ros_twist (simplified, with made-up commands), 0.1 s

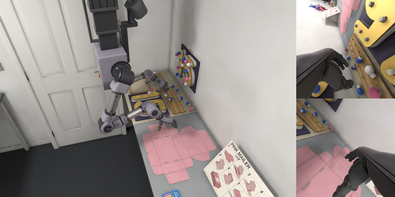R 295 -303 964, 1 -12 -99, 100 8 0, 96, tips 15 -12 123, 26 105 124, 5 106 125, -16 106 122, -40 102 103. L 492 200 921, 68 16 -71, -22 97 0, 40, tips 15 -19 124, 23 -75 126, 5 -74 125, -11 -40 66, -27 -38 59. Base. Camera -141 -1256 2082, 23 74 -63, 95 -32 -2

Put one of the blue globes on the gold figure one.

right_twist: {linear: {x: 0.000, y: 0.000, z: 0.000}, angular: {x: 0.00, y: 0.00, z: 0.00}}
right_gripper: {position: 0.096}
right_thumb: {thumb_x: 0.000, thumb_y: 0.000, thumb_z: 0.000}
right_index: {index_x: 0.000, index_y: 0.000, index_z: 0.000}
right_middle: {middle_x: 0.000, middle_y: 0.000, middle_z: 0.000}
right_ring: {ring_x: 0.000, ring_y: 0.000, ring_z: 0.000}
right_little: {little_x: 0.000, little_y: 0.000, little_z: 0.000}
left_twist: {linear: {x: 0.176, y: -0.113, z: -0.029}, angular: {x: 0.02, y: 0.07, z: -0.31}}
left_gripper: {position: 0.040}
left_thumb: {thumb_x: 0.000, thumb_y: 0.000, thumb_z: 0.000}
left_index: {index_x: 0.000, index_y: 0.000, index_z: 0.000}
left_middle: {middle_x: 0.000, middle_y: 0.000, middle_z: 0.000}
left_ring: {ring_x: 0.000, ring_y: 0.000, ring_z: 0.000}
left_little: {little_x: 0.000, little_y: 0.000, little_z: 0.000}
cmd_vel: {linear: {x: 0.000, y: 0.000}, angular: {z: 0.00}}
